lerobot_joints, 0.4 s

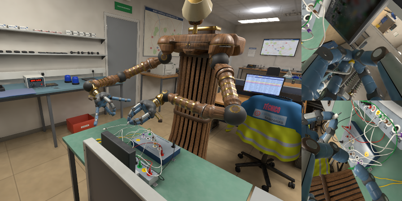R joints 56 62 -85 84 120 -79 123, 671 -162 253, -19 84 -51, -31 -54 -78, 21, tips 0 -21 163, 143 0 160, 0 20 163, -143 0 160. L joints 44 59 -111 129 -6 -77 -17, 664 -4 250, 85 -24 -47, 30 95 6, 6, tips 0 11 177, 10 1 176, 0 -15 177, -14 0 177. Torso joints 397. Base. Camera 1219 665 661, -70 -65 -30, -69 72 5
{"right_j1.pos": 56.5, "right_j2.pos": 62.2, "right_j3.pos": -85.5, "right_j4.pos": 84.4, "right_j5.pos": 120.2, "right_j6.pos": -78.9, "right_j7.pos": 123.3, "right_grip.pos": 11, "right_thumb_x.pos": 0.0, "right_thumb_y.pos": -20.7, "right_thumb_z.pos": 162.9, "right_index_x.pos": 142.8, "right_index_y.pos": 0.1, "right_index_z.pos": 160.5, "right_middle_x.pos": -0.4, "right_middle_y.pos": 20.2, "right_middle_z.pos": 162.6, "right_ring_x.pos": -143.2, "right_ring_y.pos": -0.1, "right_ring_z.pos": 160.1, "left_j1.pos": 44.5, "left_j2.pos": 58.9, "left_j3.pos": -110.5, "left_j4.pos": 128.9, "left_j5.pos": -6.4, "left_j6.pos": -77.4, "left_j7.pos": -16.7, "left_grip.pos": 3, "left_thumb_x.pos": 0.0, "left_thumb_y.pos": 10.8, "left_thumb_z.pos": 177.2, "left_index_x.pos": 10.5, "left_index_y.pos": 0.8, "left_index_z.pos": 176.1, "left_middle_x.pos": -0.5, "left_middle_y.pos": -15.0, "left_middle_z.pos": 177.4, "left_ring_x.pos": -14.2, "left_ring_y.pos": 0.5, "left_ring_z.pos": 177.2, "t1.pos": 397.4, "forward.pos": 0.0, "left.pos": 0.0, "turn_left.pos": 0.0}

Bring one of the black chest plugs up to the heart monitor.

{"right_j1.pos": 61.3, "right_j2.pos": 67.9, "right_j3.pos": -91.4, "right_j4.pos": 88.9, "right_j5.pos": 109.3, "right_j6.pos": -79.2, "right_j7.pos": 123.9, "right_grip.pos": 11, "right_thumb_x.pos": 0.0, "right_thumb_y.pos": -21.0, "right_thumb_z.pos": 163.2, "right_index_x.pos": 147.1, "right_index_y.pos": 0.1, "right_index_z.pos": 156.2, "right_middle_x.pos": -0.4, "right_middle_y.pos": 20.6, "right_middle_z.pos": 162.9, "right_ring_x.pos": -145.7, "right_ring_y.pos": -0.1, "right_ring_z.pos": 157.7, "left_j1.pos": 41.4, "left_j2.pos": 53.8, "left_j3.pos": -102.4, "left_j4.pos": 124.7, "left_j5.pos": 2.9, "left_j6.pos": -84.9, "left_j7.pos": -12.9, "left_grip.pos": 0, "left_thumb_x.pos": -1.0, "left_thumb_y.pos": -8.7, "left_thumb_z.pos": 164.2, "left_index_x.pos": -12.6, "left_index_y.pos": -5.0, "left_index_z.pos": 160.0, "left_middle_x.pos": -5.1, "left_middle_y.pos": 18.1, "left_middle_z.pos": 152.4, "left_ring_x.pos": 19.7, "left_ring_y.pos": -1.7, "left_ring_z.pos": 151.3, "t1.pos": 398.3, "forward.pos": 0.0, "left.pos": -0.1, "turn_left.pos": 0.0}
